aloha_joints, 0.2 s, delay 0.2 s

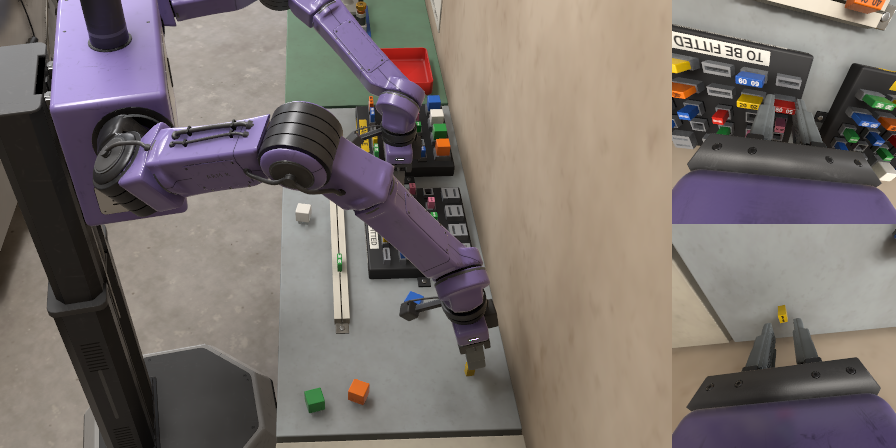R joints 126 29 -3 87 -16 -28 5, 558 -432 919, 22 -2 -98, 10 100 0, 28. L joints 97 5 59 71 87 76 -152, 540 0 923, 0 0 -100, 18 98 0, 28. Torso joints 832. Base. Camera 176 -1152 1987, 15 70 -70, 98 -21 -1
[1.699, 0.093, 1.022, 1.238, 1.526, 1.320, -2.661, 0.29, 2.201, 0.513, -0.054, 1.523, -0.279, -0.493, 0.092, 0.29, 0.832, 0.000, 0.000, 0.000]

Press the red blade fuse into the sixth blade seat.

[1.696, 0.088, 1.022, 1.228, 1.527, 1.323, -2.666, 0.45, 2.126, 0.549, -0.011, 1.484, -0.312, -0.467, 0.016, 0.29, 0.833, 0.000, 0.000, 0.000]
